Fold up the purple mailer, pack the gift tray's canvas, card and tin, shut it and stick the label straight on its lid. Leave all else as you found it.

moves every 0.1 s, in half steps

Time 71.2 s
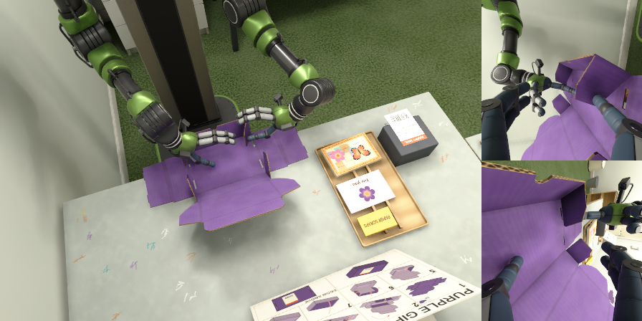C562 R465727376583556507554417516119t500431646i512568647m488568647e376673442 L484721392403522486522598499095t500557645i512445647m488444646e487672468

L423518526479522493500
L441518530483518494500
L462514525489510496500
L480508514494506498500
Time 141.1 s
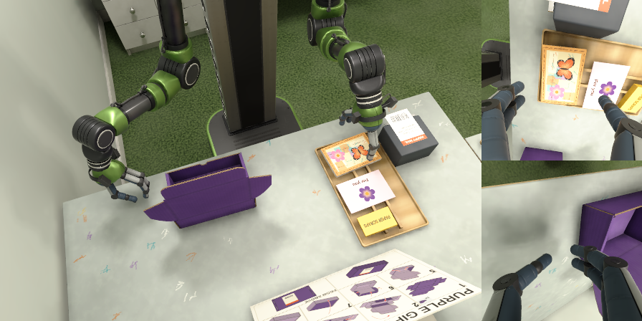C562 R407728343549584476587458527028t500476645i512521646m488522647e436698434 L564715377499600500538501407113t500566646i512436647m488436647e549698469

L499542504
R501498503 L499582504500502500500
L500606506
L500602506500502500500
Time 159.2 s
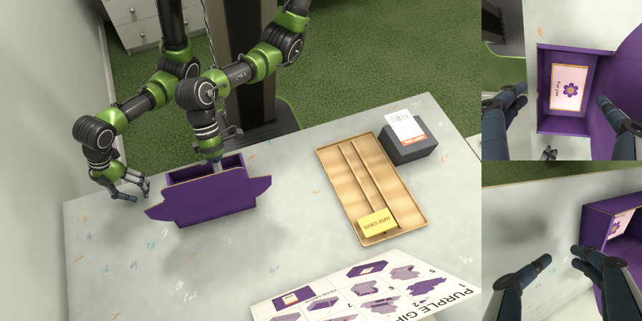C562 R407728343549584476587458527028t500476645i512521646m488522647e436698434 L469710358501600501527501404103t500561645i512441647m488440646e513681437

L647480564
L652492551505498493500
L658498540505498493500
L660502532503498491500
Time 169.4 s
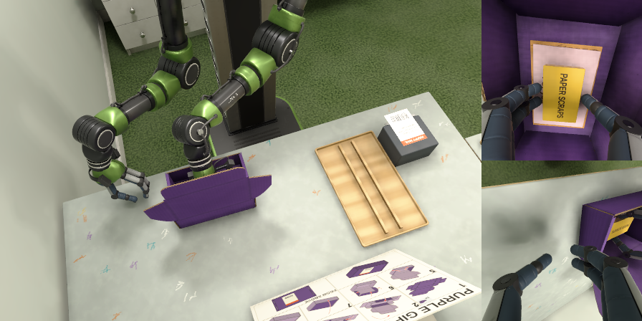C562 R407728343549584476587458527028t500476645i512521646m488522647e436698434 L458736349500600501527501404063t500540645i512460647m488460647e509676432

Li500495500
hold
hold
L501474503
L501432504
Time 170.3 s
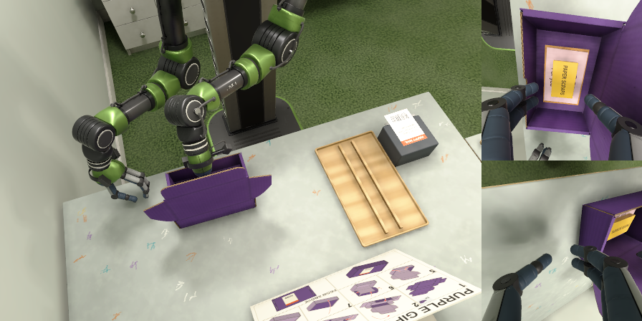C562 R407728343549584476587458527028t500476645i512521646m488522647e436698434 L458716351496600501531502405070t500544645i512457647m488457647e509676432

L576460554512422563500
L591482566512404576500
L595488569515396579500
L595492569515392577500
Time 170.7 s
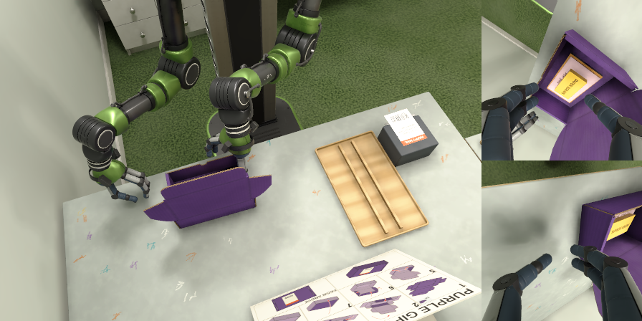C562 R407728343549584476587458527028t500476645i512521646m488522647e436698434 L472712360456589494568530433070t500544645i512457647m488457647e524688442

L596494565518390576500
L599498558519390572500
L602502548522388571500
L603504538523388567500
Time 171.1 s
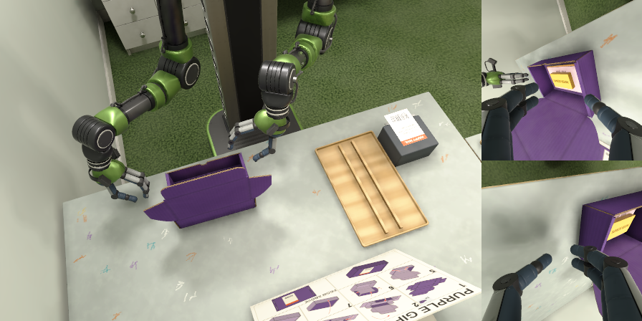C562 R407728343549584476587458527028t500476645i512521646m488522647e436698434 L487711369434568467574565486070t500544645i512457647m488457647e540696460

L605508528526388566500
L605510520528386565500
L605512513531386564500
L604510511534386561500
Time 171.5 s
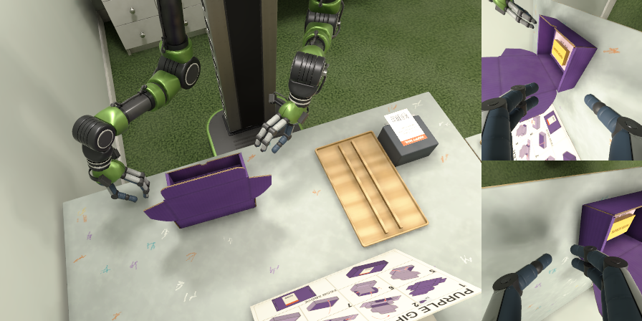C562 R407728343549584476587458527028t500476645i512521646m488522647e436698434 L504712371444552436537585537070t500544645i512457647m488457647e548699477

L604512505538388560500
L604514500540388561500
L603518489543388559500
L600520480545390560500
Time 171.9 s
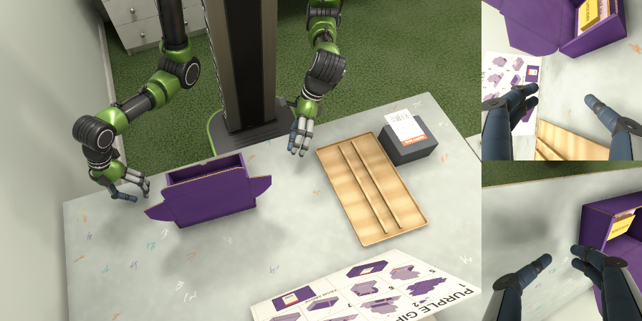C562 R407728343549584476587458527028t500476645i512521646m488522647e436698434 L522715370473555421476576561070t500544645i512457647m488457647e549699485

L597522470549392559500
L596526461553394561500
L594526454557396562500
L596528451561398563500
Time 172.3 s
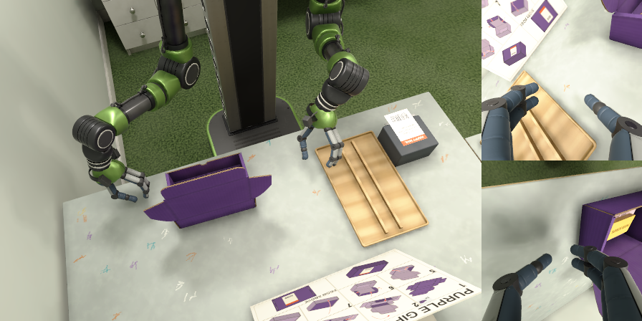C562 R407728343549584476587458527028t500476645i512521646m488522647e436698434 L538720363496573432421540547070t500544645i512457647m488457647e548699477

L596528449562400564500
L600528450566404565500
L601528448567408568500
L603528447571412569500
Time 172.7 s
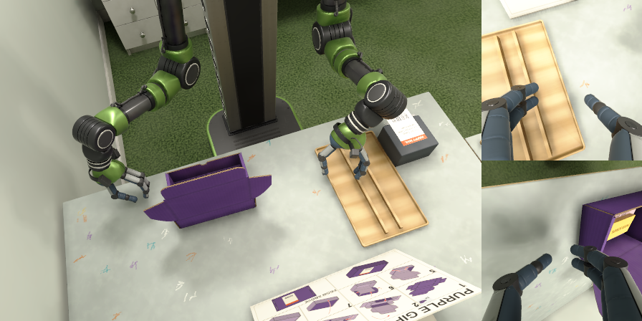C562 R407728343549584476587458527028t500476645i512521646m488522647e436698434 L554725355494592462400494503070t500544645i512457647m488457647e553696459

L587524456558428558500
L555514475537454538500
L524504491
hold
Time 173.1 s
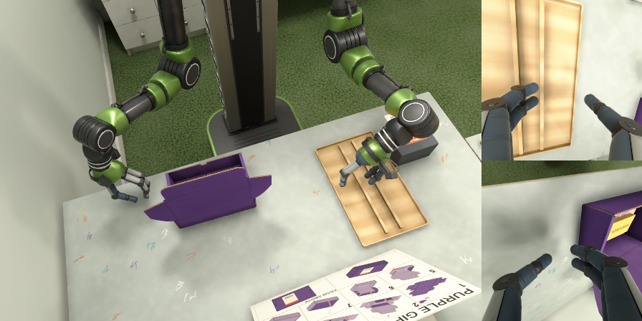C562 R407728343548584476587458527028t500476645i512521646m488522647e436698434 L563728350480596480407475474070t500544645i512457647m488457647e560692447

hold
hold
hold
hold
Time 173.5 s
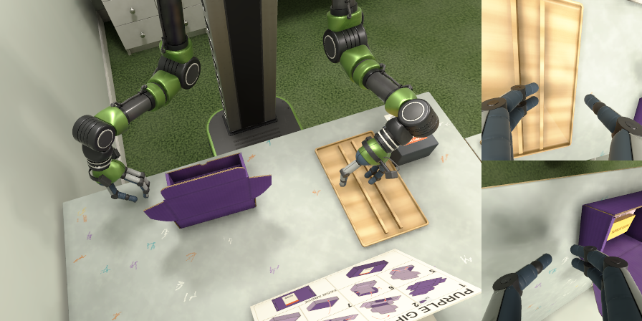C562 R407728343549584476587458527028t500476645i512521646m488522647e436698434 L563728350481596480407476473070t500544645i512457647m488457647e560692447

L501500503
L501502503
hold
hold
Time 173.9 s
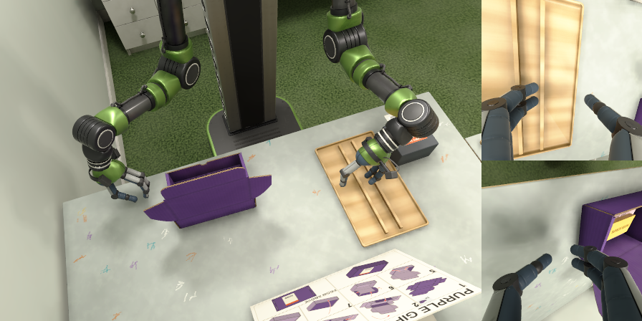C562 R407728343549584476587458527028t500476645i512521646m488522647e436698434 L563728350481596480407476474070t500544645i512457647m488457647e560692447

hold
L499498502
hold
L499502502502500501500
L502520501508502503500
L504540499513504506500
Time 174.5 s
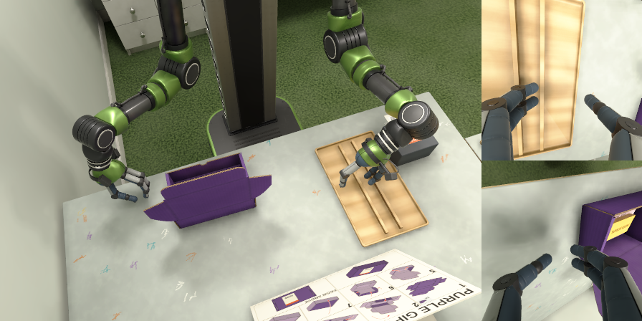C562 R407728343549584476587458527028t500476645i512521646m488522647e436698434 L563730350480596482407476473070t500544645i512457647m488457647e560692446

L507548498516504508500
L505544498514502507500
L501528498511500506500
L494516500
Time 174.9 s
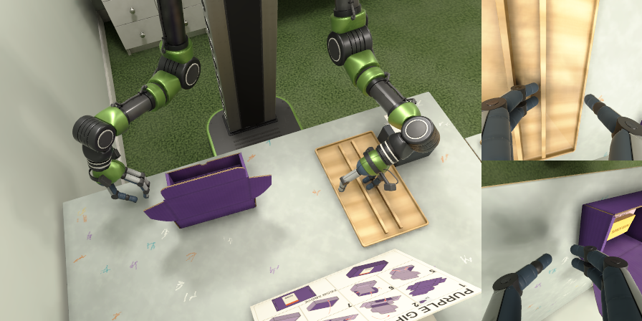C562 R407728343548584476587458527028t500476645i512521646m488522647e436698434 L563737350476597490407474473070t500544645i512457647m488457647e562690442

L486506497
L478502497
L465500492
L450498487499500502500i500502500m500501500
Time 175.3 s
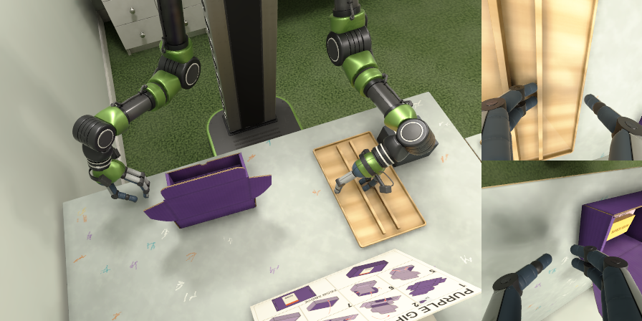C562 R407728343548584476587458527028t500476645i512521646m488522647e436698434 L559737349476597490407474472071t500544645i512455647m488456647e562690441

L431498480
L419498476499500504500m500502500
L408498472498500506500m500503499
L402498470i500504499
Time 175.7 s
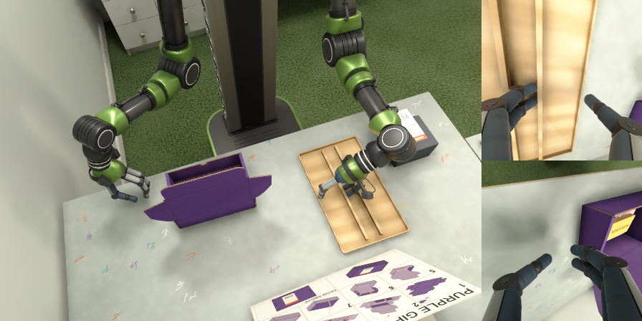C562 R407728343548584476587458527028t500476645i512521646m488522647e436698434 L546737345474596490408472472071t500544645i512455647m488456647e558690440

L396496470496500505500
L396496470496500505500i500503500
L396496470497500508500m500502500
L400496471
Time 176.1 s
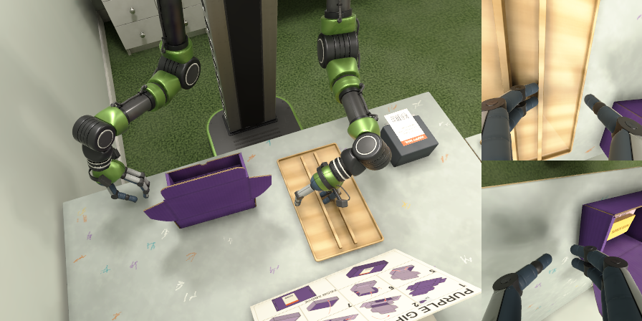C562 R407728343548584476587458527028t500476645i512521646m488522647e436698434 L529737339471595489409469473069t500544645i512457646m488457646e553689437

L406496472498500506500i500502500
L414498474498500506500
L425498478i500502500
L438496483497500503500m500502501
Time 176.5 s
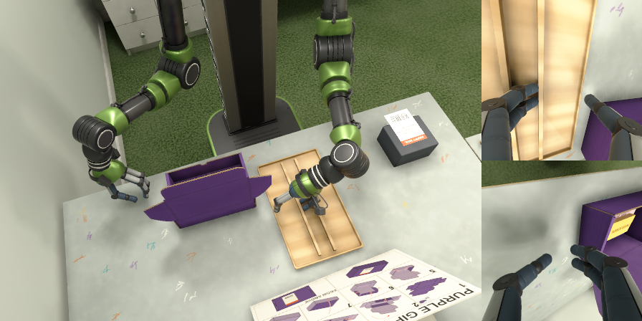C562 R407728343549584476587458527028t500476645i512521646m488522647e436698434 L515737335469594489410467473069t500544645i512457646m488457646e549687433

L455498489
L468498493
L484498497499500502500m500501500
Lm500501500
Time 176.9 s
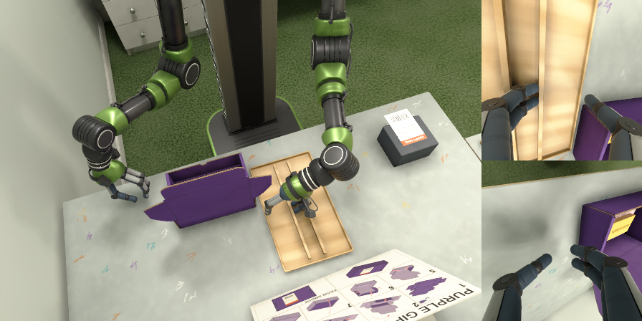C562 R407728343549584476587458527028t500476645i512521646m488522647e436698434 L510737333469594488410466473069t500544645i512458646m488458647e546686431

hold
hold
Li500501500
Li500499500m500499500
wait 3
L501496503
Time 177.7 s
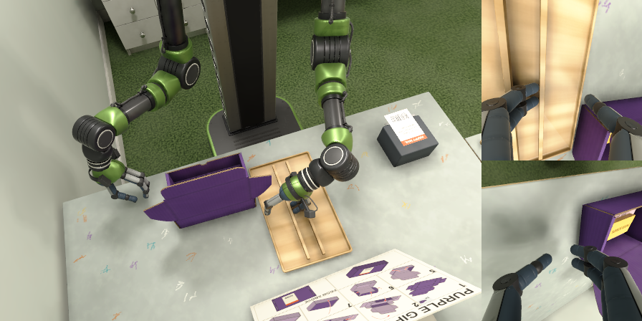C562 R407728343549584476587458527028t500476645i512521646m488522647e436698434 L510736333468594488410466473069t500544645i512457646m488457647e546686431

hold
hold
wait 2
R501488503e499492497 L501490503e500492500
R501474503e499476497 L501474503e500476500
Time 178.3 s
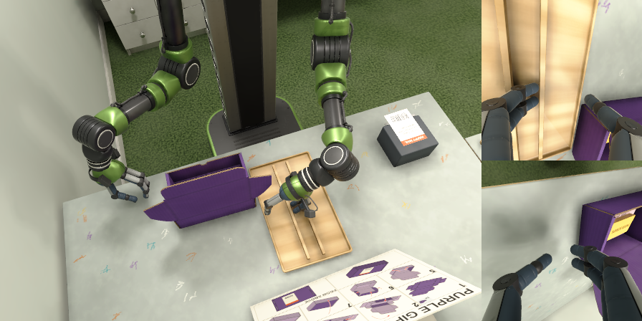C562 R407728343549584476587458527028t500476645i512521646m488522647e436698434 L510736333468594488410466473069t500544645i512457646m488457647e546686431

R501454503e499460497 L501454503e500460500
R501438503e498448495 L501438503e501448498
R501432503e498444495 L501434503e501444498
R501436503e497444497 L501438503e501444498
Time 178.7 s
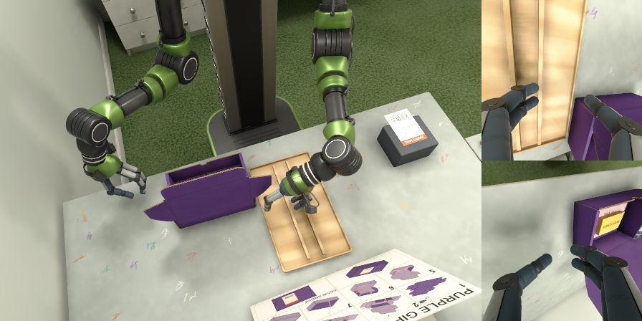C562 R407719343549584476587458527028t500476645i512521646m488522647e436690433 L510727333468594488410466473069t500544645i512457646m488457647e546679431

R501442503e499446497 L501442503e501444498
R501446503e499446497 L501446503e501446498
R501452503e500446500 L501452503e501446498
R501466503e501452503 L501464503e501450498
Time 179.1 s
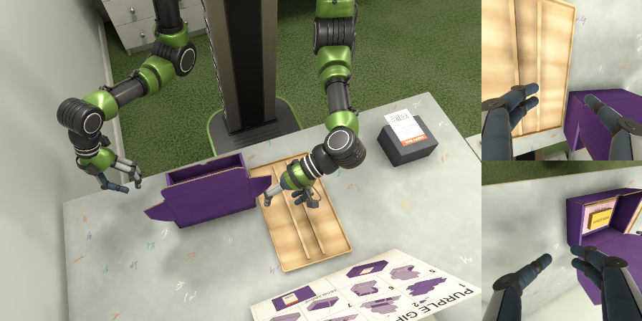C562 R407710343549584476587458527028t500476645i512521646m488522647e436682433 L510718333468594488410466473069t500544645i512457646m488457647e546670432

hold
L501492503
hold
hold
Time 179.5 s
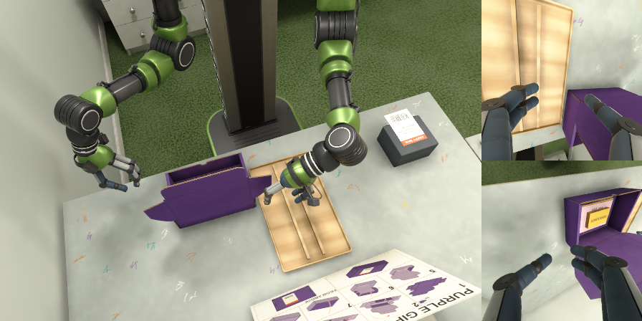C562 R407708343549584476587458527028t500476645i512521646m488522647e436678434 L510716333468594488410466473069t500544645i512457646m488457647e546666431

hold
R504498495500522470500 L524492517478508501500t500495500i500504500m500504500
R508500490500544441500 L545486530458518500500t500488500i500512500m500512500
R510500484501562418500 L560482546437524499500t500488500i500512500
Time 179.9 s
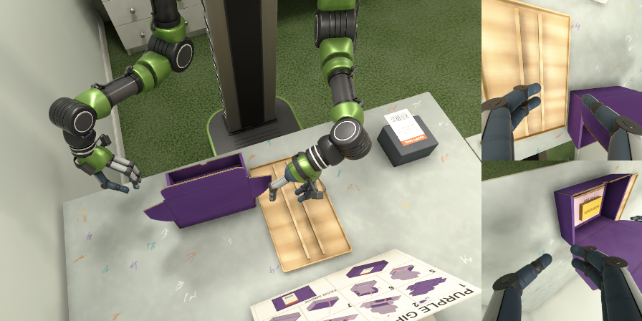C562 R408708342560574468580442515028t500476645i512521646m488522647e435678433 L514715336467592477409463483057t500537645i512463647m488463647e548668436

R512500483506570411500 L558478552427526498500t500488500i500512500m500512500
R513500481513572409500 L542478563421524496500t500488500i500512500m500512500
R513502481521570408500 L522476569418522493500t500498500i500502500m500503500
R513502481527568410500 L500478574419518491500t500494499i500505499m500506499
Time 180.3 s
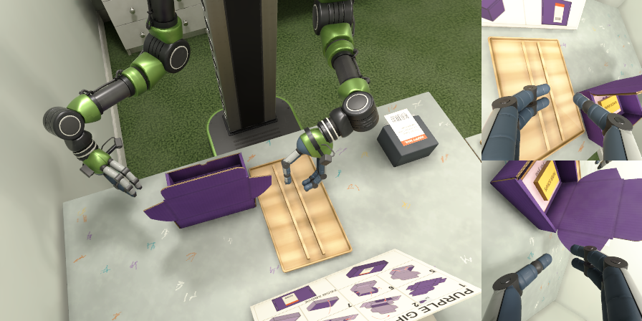C562 R410708338572542445540410484028t500476645i512521646m488522647e432677433 L520711345464575444407465512036t500527645i512473647m488473647e550676457

R514502479533566410500 L483480573417514488500t500499500i500501500m500501500
R515502480538564409500 L463484559418512486500t500495499i500504499m500505499
R515502480544560410500 L445488542416508486500t500498500i500502500m500503500
R515500480548556411500 L433494517417506482500
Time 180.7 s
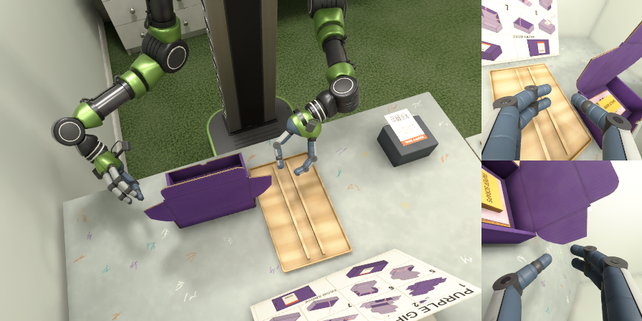C562 R413708334564520426481410460028t500476645i512521646m488522647e431677432 L513708353464545418407482531029t500523645i512476646m488477646e548679477

R516500478554552411500 L430500499422502481500t500495499i500504499m500504499
R517500476559548410500 L449502493444500485500t500500501i500500501m500501500
R517498476561542409500 L472502496467500491500t500496499i500503499m500504499
R515498476563536410500 L491500501t500502501i500500501m500499501
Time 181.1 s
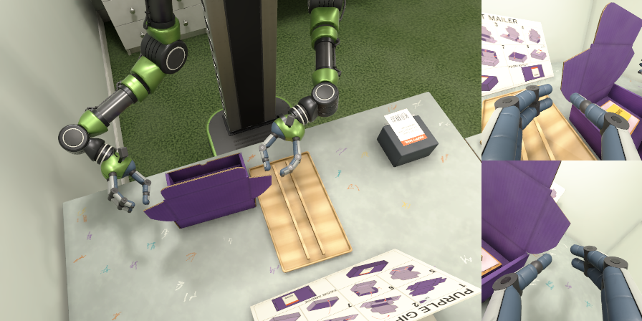C562 R415708329551516416431450448028t500476645i512521646m488522647e430677432 L505708352466521408406500534025t500521645i512478646m488480646e548679481

R514496479562530414500
R512496485545520437500
R506498494 Lm500499500
Lt500501500
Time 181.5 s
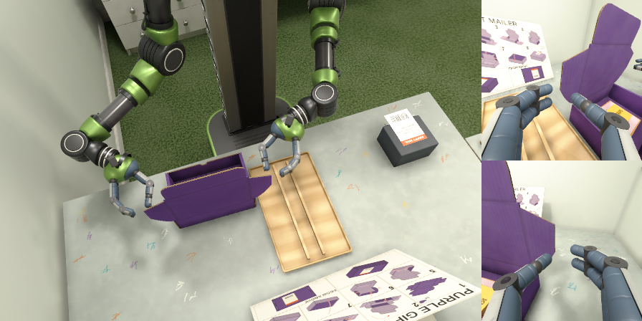C562 R416708326548520415415488449028t500476645i512521646m488522647e429676430 L505708352466520408406500535027t500522645i512478647m488478647e548679481

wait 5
R503496503
hold
hold
hold
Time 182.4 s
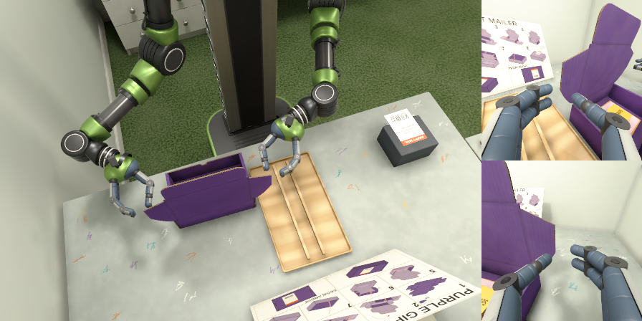C562 R416708327548520415414489449028t500476645i512521646m488522647e429676430 L505708352466520408406500535028t500523645i512478647m488478647e548679481

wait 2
R504498501 L504498501
R506498500 L506498500 B499498500
R509498499 L509498499 B498497500
R509498499 L510498497 B497496500
R511498498 L511498498 B496496500
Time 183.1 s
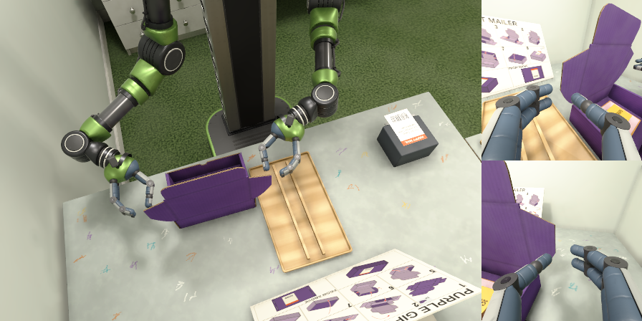C562 R416708326548520415414489449028t500476645i512521646m488522647e428676430 L505708351466520408406500535028t500523645i512478647m488478647e547679481

R514498496 L514498496 B495495500
R518498496 L518498496 B495494500
R521498495 L521498495 B495493500
R523498493 L522498493 B494493500
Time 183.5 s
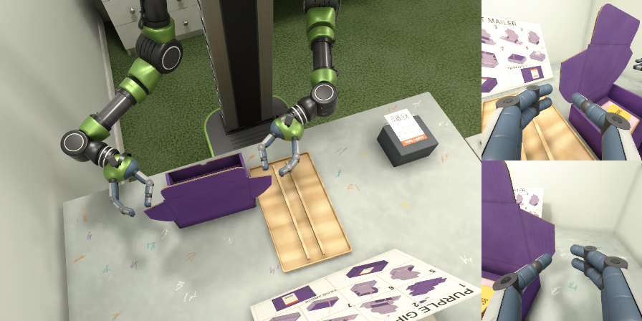C562 R416708327548520415414489449028t500476645i512521646m488522647e426677432 L505708352466520408406500535028t500523645i512478647m488478647e544679481

R524498491 L524498491 B493492500
R526498492 L526498492 B493491500
R528498493 L529498491 B493490500
R531498490 L531500490 B492490500
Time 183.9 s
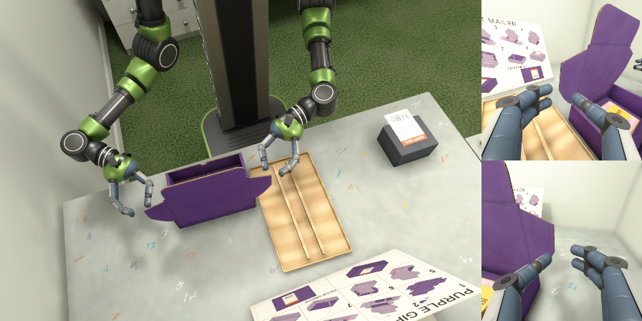C562 R416708327548520415414489449028t500476645i512521646m488522647e423677434 L505708352466520408406500535028t500523645i512478647m488478647e540679481

R532498488 L532500488 B491490500
R534498488 L534498488 B491489500
R536496489 L536498489 B490488500
R536498489 L538498488 B490488500
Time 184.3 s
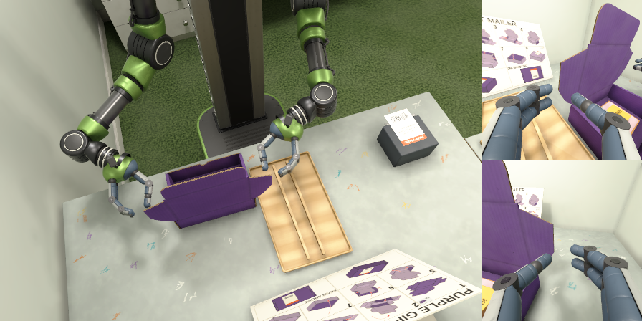C562 R416708327548520415414489449028t500476645i512521646m488522647e419677437 L505708352466520408406500535028t500523645i512478647m488478647e534679481

R538498488 L536498487 B490488500
R539498486 L539498486 B490487500
R541498485 L541498485 B489486500
R541498485 L541498485 B489486500
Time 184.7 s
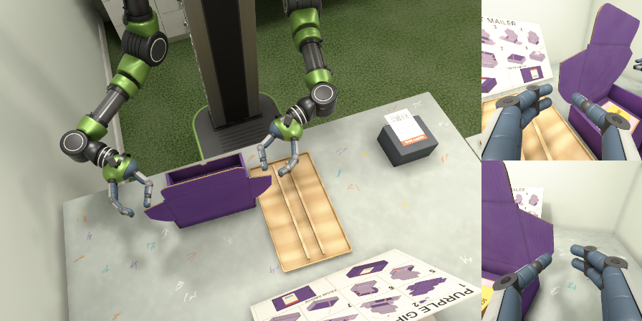C562 R415708326548520415414489449028t500476645i512521646m488522647e414677439 L504708352466520408406500535028t500523645i512478647m488478647e529678481

R541498487 L541500487 B489486500
R541498487 L541500485 B489486500
R541498485 L544498484 B488487500
R543498485 L543498485 B488487500
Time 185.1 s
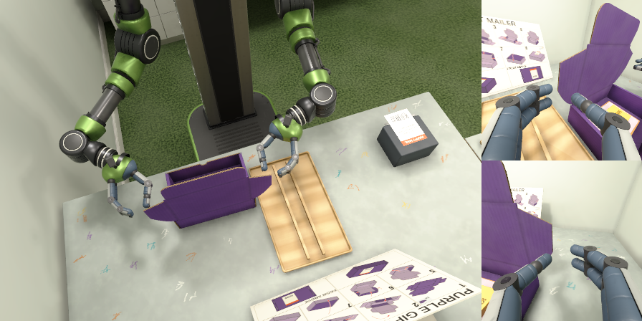C562 R415708326548520415414489449028t500476645i512521646m488522647e409677442 L504708351466520408406500535028t500523645i512478647m488478647e523678479

R543498485 L543498485 B489486500
R543498487 L541498485 B489486500
R541498485 L541500485 B489486500
R541498485 L539498484 B489487500
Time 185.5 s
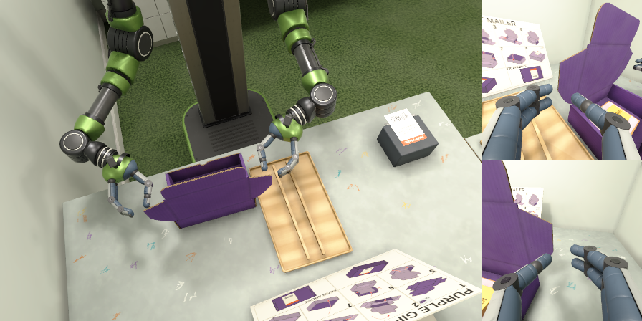C562 R415708326548520415414489450028t500476645i512521646m488522647e403677445 L504708351466520408406500535028t500523645i512478647m488478647e518678478

R541496487 L541498487 B490487500
R538498488 L541498487 B490487500
R538498488 L539498486 B490487500
R536498487 L536498487 B490488500
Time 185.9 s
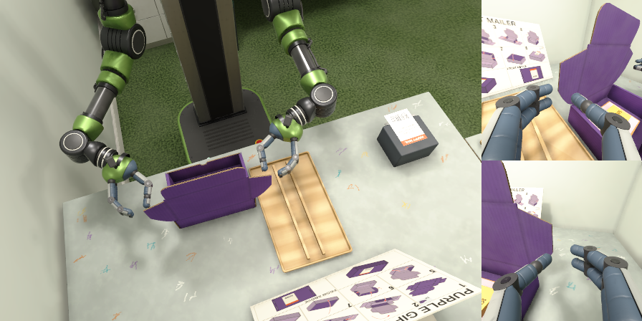C562 R415708326548520414414489450028t500476645i512521646m488522647e397677446 L504708351466520408406500535028t500523645i512478647m488478647e513677476

R536498487 L534498488 B490489500
R534498488 L536498489 B491489500
R533498490 L534500488 B491490500
R531498490 L531500490 B492490500
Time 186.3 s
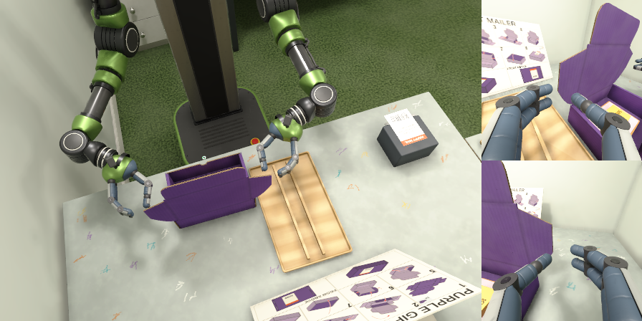C562 R415707326548520414414489450028t500476645i512521646m488522647e393677448 L504708351466520408406500535028t500523645i512478647m488478647e510676475

R529498491 L529500489 B492491500
R526498492 L526498492 B493491500
R524498491 L524496491 B494492500
R523498493 L522498493 B495493500
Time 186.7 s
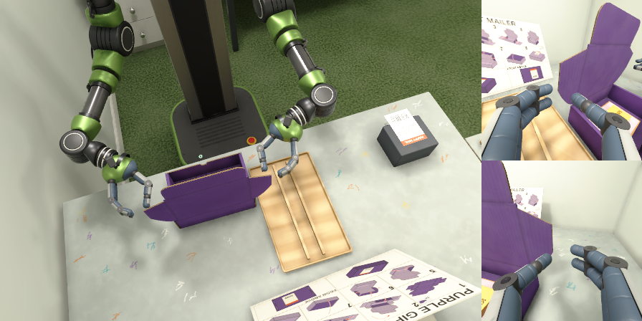C562 R415707326548520415414489449028t500476645i512521646m488522647e389677448 L504708351466520408406500535028t500523645i512478647m488478647e508675474

R519498494 L521498495 B495494500
R518498496 L519500494 B495495500
R516498497 L516498497 B496495500
R513498498 L511498498 B497496500
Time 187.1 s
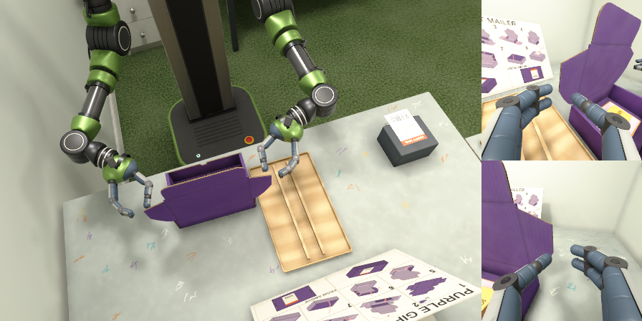C562 R416707326548520415414489449028t500476645i512521646m488522647e386677449 L505708351466520408406500535028t500523645i512478647m488478647e507674473

R510498497 L509498499 B498497500
R507498498 L507500498 B498498500
hold
R504498501 L504498501
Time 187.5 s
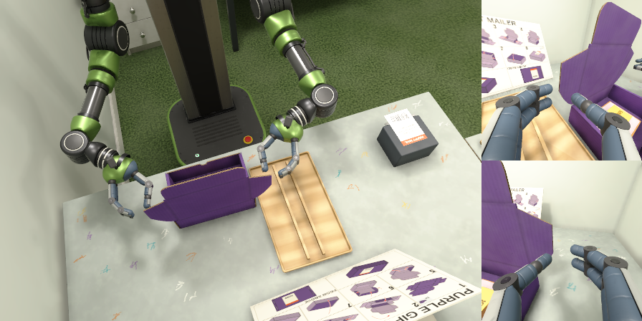C562 R416708326548520415414489449028t500476645i512521646m488522647e385677449 L505708351466520408406500535028t500523645i512478647m488478647e506673472

hold
hold
hold
hold
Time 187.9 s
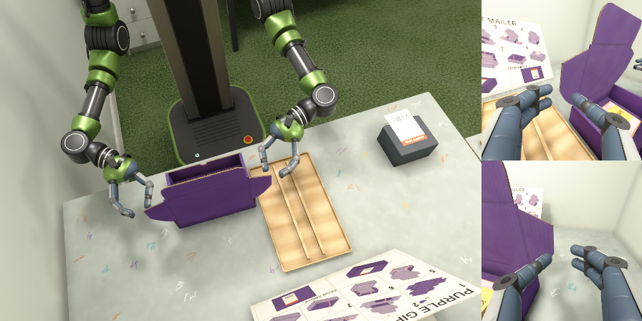C562 R416707326548520415414489449028t500476645i512521646m488522647e385677449 L505708351466520408406500535028t500523645i512478647m488478647e506673472

R498500487505478498500 L513498486503506499500
R497500472510454495500 L524496468505512498500
R497498461515440493500 L518496460505518498500
R497498459517436493500 L499498460505522498500
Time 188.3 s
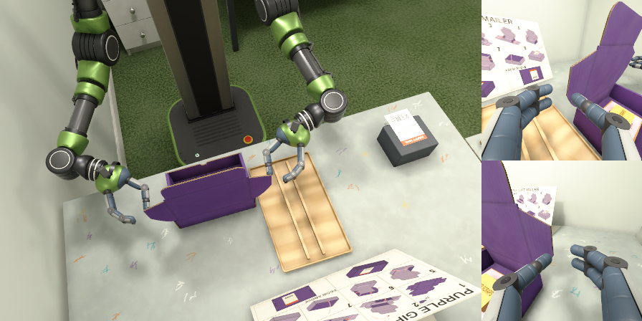C562 R416708322567523429428494431028t500476645i512521646m488522647e382672434 L507708346460523411409500541028t500523645i512478647m488478647e510670465

R512496472515444495500 L479498469504520499500
R532492492510454495500 L465496479503514499500
R553494512505468498500 L459496490
R563494520 L458496494
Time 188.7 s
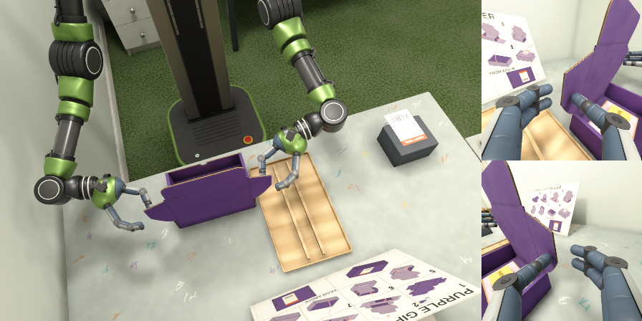C562 R422708320583524449448500415028t500476645i512521646m488522647e379661413 L502708342454524415412500548028t500523645i512478647m488478647e512666458

R553496518 L466496494
R532498511
hold
R504498501
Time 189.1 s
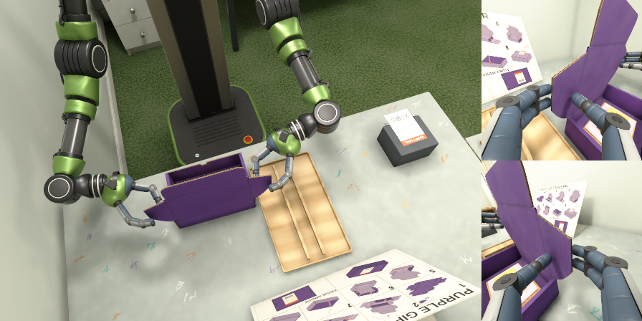C562 R427708321584524451449500414028t500476645i512521646m488522647e381661414 L498708341454524415412500548028t500523645i512478647m488478647e510666457

hold
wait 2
Rm500499500 Li500501500m500501500
Rt500504500i500496500m500495500 Lt500495500i500505500m500505500
hold
